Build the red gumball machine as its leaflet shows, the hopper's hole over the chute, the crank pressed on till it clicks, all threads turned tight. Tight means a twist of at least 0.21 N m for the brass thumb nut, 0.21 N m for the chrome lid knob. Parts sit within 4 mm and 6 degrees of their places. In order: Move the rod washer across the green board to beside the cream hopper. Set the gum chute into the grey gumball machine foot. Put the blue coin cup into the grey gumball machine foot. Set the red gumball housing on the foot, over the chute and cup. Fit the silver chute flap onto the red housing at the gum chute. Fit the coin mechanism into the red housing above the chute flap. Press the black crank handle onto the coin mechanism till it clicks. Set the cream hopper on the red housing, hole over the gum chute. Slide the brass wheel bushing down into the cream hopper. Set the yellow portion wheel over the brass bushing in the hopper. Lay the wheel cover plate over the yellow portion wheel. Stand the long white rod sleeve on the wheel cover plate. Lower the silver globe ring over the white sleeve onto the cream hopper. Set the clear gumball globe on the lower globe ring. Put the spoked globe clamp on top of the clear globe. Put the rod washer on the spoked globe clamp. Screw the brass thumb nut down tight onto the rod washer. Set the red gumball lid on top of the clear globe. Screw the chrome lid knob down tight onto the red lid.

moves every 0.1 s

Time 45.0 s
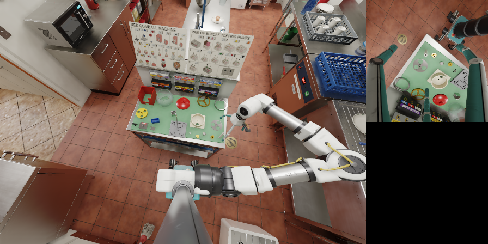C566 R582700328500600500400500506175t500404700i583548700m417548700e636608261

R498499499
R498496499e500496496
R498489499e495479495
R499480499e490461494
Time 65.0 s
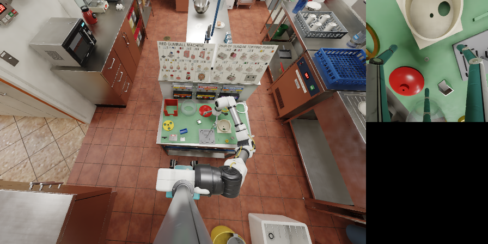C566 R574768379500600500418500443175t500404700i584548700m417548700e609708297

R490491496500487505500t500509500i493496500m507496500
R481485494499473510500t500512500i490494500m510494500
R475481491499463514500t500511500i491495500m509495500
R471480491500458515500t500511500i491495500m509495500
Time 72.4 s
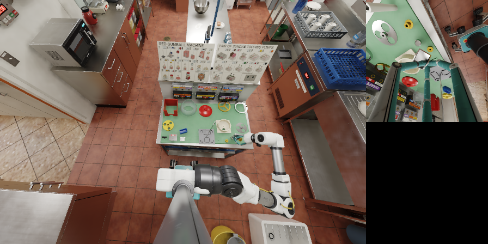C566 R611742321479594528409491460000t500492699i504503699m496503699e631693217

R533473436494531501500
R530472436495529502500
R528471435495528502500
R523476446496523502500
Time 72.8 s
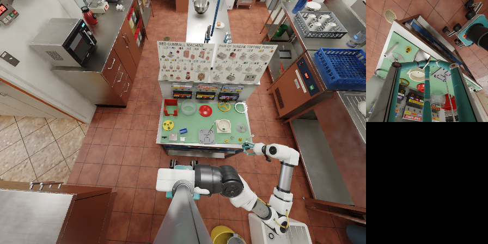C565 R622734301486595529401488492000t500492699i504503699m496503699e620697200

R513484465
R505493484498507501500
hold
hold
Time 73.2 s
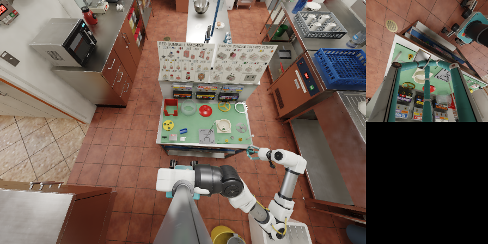C565 R625731295488595528401487501000t500492699i504503699m496503699e615698195

hold
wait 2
R499499502
hold
R499499502
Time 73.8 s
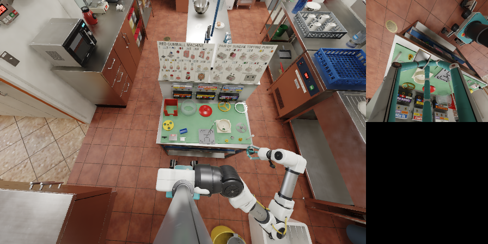C565 R625731295488595528401487501000t500492699i504503699m496503699e616697195

hold
hold
hold
B500501500
B500507500
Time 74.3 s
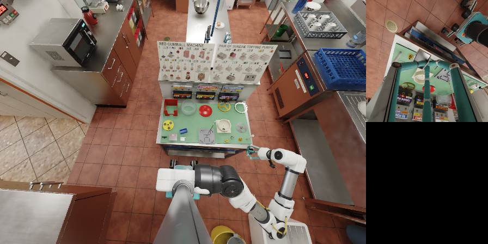C565 R624731296488595528401487501000t500492699i504503699m496503699e616697195

B500517500
B501529500
B501541500
B501551499
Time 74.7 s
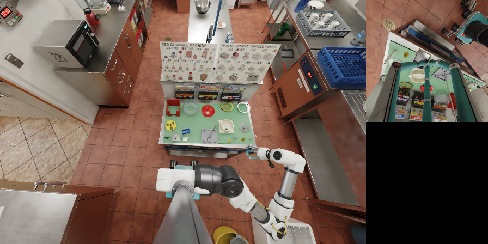C565 R620732296487595528401486501000t500492699i504503699m496503699e610697195

B501558499
B501563500
B501566500
B501566499
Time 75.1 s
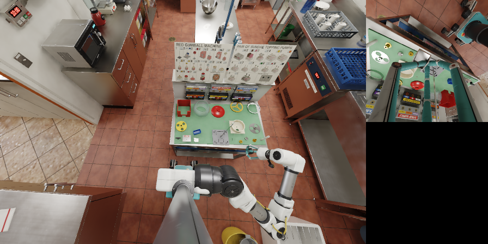C565 R622731296488595528401487501000t500492699i504503699m496503699e614697195

B501565499
B501562500
B501556500
B501548499
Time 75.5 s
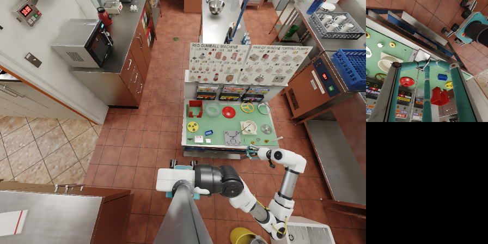C565 R625731295488595528401487501000t500492699i504503699m496503699e617697195

B501539499
B500528500
B500515500
hold
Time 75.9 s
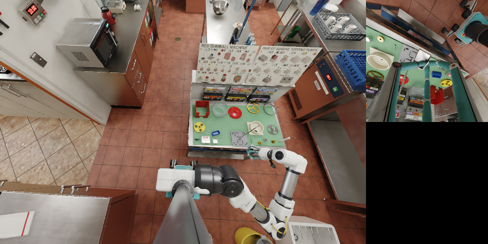C566 R628731295488595528401487501000t500492699i504503699m496503699e621697195

hold
hold
hold
hold
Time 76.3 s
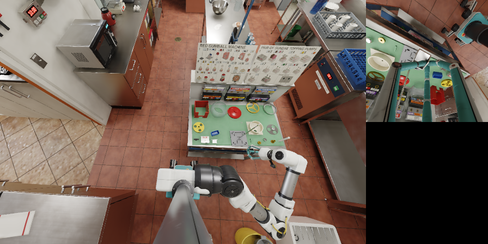C565 R626732295487595528401486501000t500492699i504503699m496503699e616697195

hold
R498515520 B500500500
R501533539
R504549555
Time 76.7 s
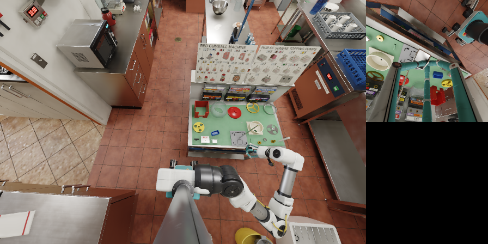C565 R625735301488595528401487501000t500492699i504503699m496503699e619698199

R505553561
R504554558
R504552551
R502550537
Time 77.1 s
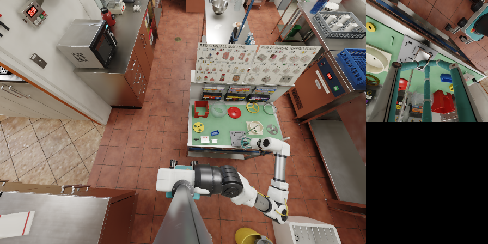C566 R627753318487595527401486501000t500492699i504503699m496503699e625699211

R501544523
R499530511
R499516504
hold
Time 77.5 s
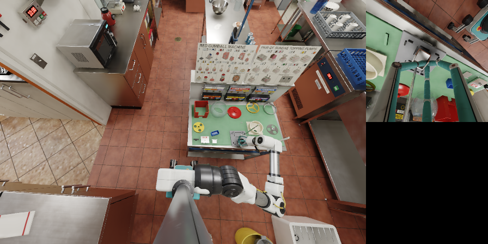C566 R627765324487595528401487501000t500492699i504503699m496503699e625702216

hold
hold
hold
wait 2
R499498498
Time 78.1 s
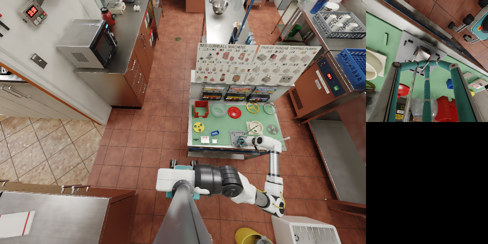C566 R627765325488595528401487501000t500492699i504503699m496503699e625702216

hold
hold
R499498499
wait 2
R499500500499499499500
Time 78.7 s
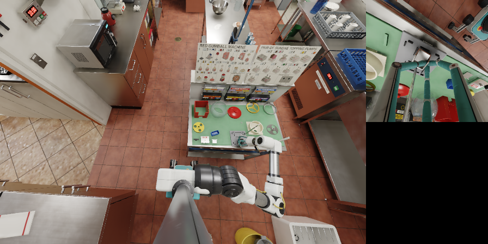C566 R627765324488595528401487501000t500492699i504503699m496503699e625702215

R499503500497499499500
R500504501
R500505501499499499500
R501503501501499498500
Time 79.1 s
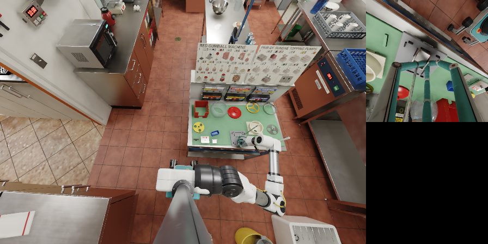C566 R628767324488596526401488500000t500492699i504503699m496503699e626702217

R500503500504500496500
R498503499506500494500
R496504497509500492500
R495504495509500491500
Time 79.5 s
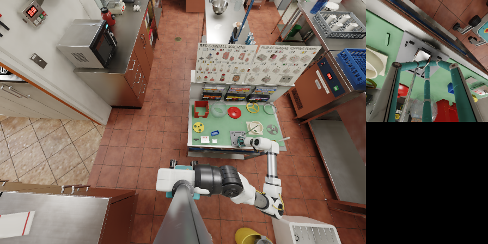C566 R628768325494594532400494499000t500493698i504503699m496503699e623703213

R494504494509500491500t500515494
hold
hold
hold
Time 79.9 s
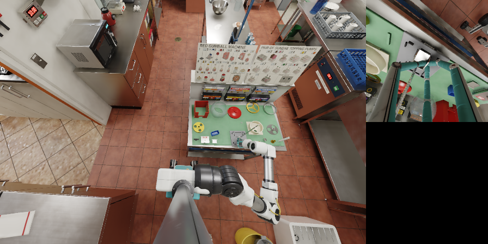C565 R627769324500592538400501499000t500492699i504503699m496503699e618705207

R499499500
hold
hold
Rt500508497i490494496m510494496
Rt500501500i500500501m500500501
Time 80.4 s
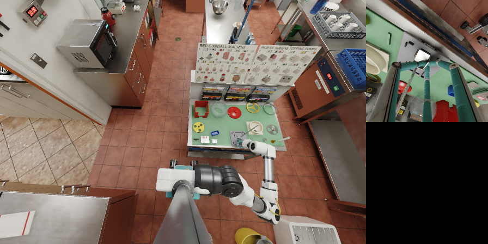C566 R627769324500592538400501499000t500492699i504503699m496503699e618706207

Rt500499500i501500500m499500500
R499499500t500499499i501500499m499500499
Rt500498499i502500499m498500499
Rt500498500i502501500m498501500
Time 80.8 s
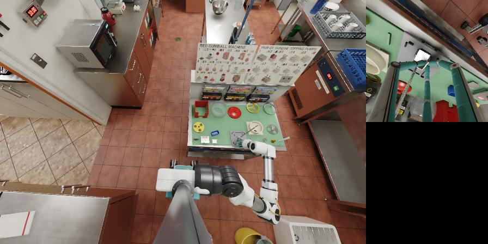C566 R627770324500592538400501499004t500490698i506505699m494505699e618706207

Rt500492501i509504500m491504500
Rt500493501
Rt500496500i506503500m494503500
hold
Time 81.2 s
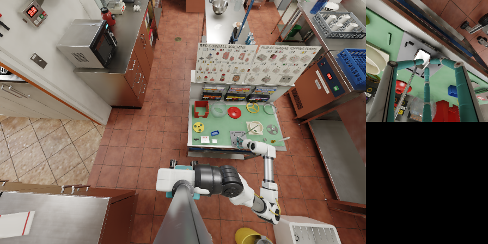C566 R627770324500592538400501499021t500482699i514509699m486508699e618706207

R499489497
R499472491t500500501
R498455487t500493501i506503501m494503501
R498446486t500488500i511506500m489506500
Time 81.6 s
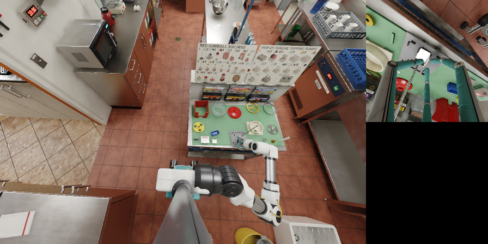C566 R627763322500592538400501499025t500481700i516509699m484509699e619704205

R498452490t500485500i514508500m486508500
R498469495t500490500
hold
R499495499
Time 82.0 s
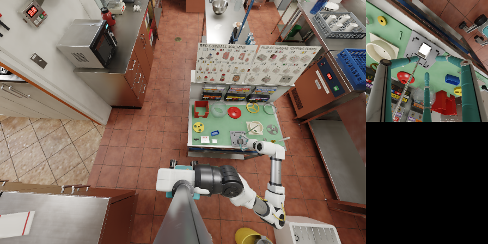C565 R627751320501592538400501499055t500466700i530517699m470517699e620700204

hold
hold
hold
B500508500
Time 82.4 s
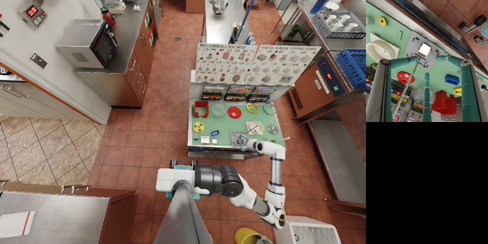C565 R627751319500592538400501499056t500466700i530517699m470517699e620700204

B500522500
B500537500
B499550500
B499558500
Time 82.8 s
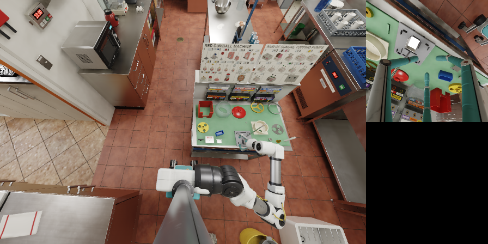C565 R622751320500592538400500499056t500466700i530517699m470517699e614700205

B499561500
B500558500
B500550501
B500539501
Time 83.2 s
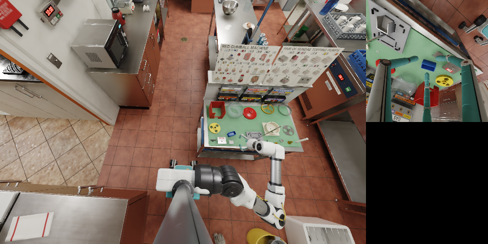C566 R628750319501592538400502499056t500466700i530517699m470517699e626700204

B499525500
B500511500
hold
hold
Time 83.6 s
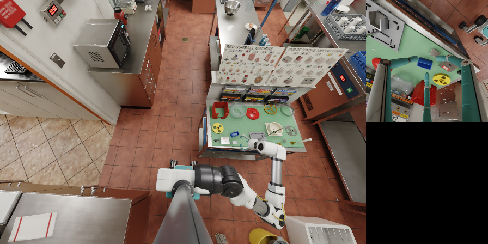C566 R630751319501592538400501499056t500466700i530517699m470517699e624700204

hold
hold
hold
hold
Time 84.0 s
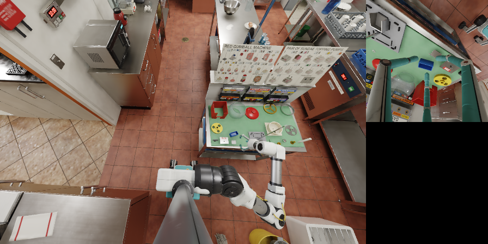C565 R627751319500592538400500499056t500466700i530517699m470517699e620700204

hold
hold
hold
hold
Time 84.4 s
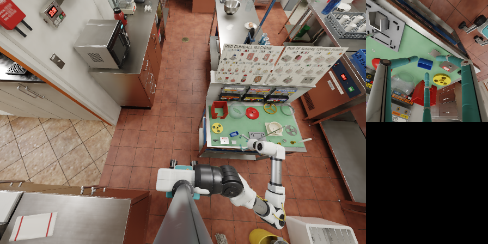C565 R627751319500592538400501499056t500466700i530517699m470517699e620700204

R497495503499488494500 B500500500
R495490506497476488500
R493487509496466483500
R492486510495462481500
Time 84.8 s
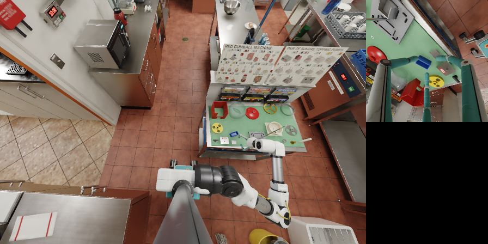C565 R626748321503593536404513474056t500466700i530517699m470517699e624696206

R493486511495461481500
R493485510494460482500
R493485510494460482500
R492485510493460483500e522468521
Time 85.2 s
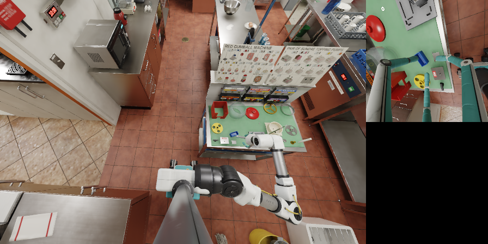C566 R624744324507594532430528435056t500466700i530517699m470517699e632687213

R492486510493461483500e518476522
R492487510493463485500e514484522
R494490507495473489500e507494515
hold
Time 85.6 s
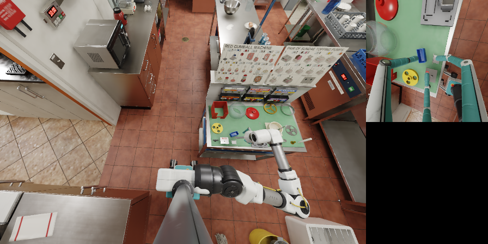C566 R623741326511595528464530412056t500466700i530517699m470517699e638680220

hold
hold
hold
R499499500500500500500
Re496510498
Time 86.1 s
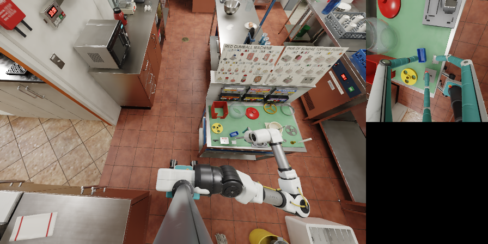C566 R623740327511595528466530411056t500466700i530517699m470517699e638679221

Re491523500
R499499499e486536499
Re481544501
Re478548504
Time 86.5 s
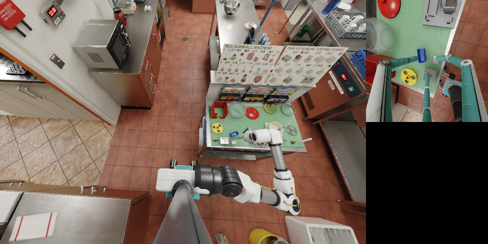C566 R623740327511595528466530411056t500466700i530517699m470517699e635688221

Re475550507
Re473550510
Re471549512
Re469547515
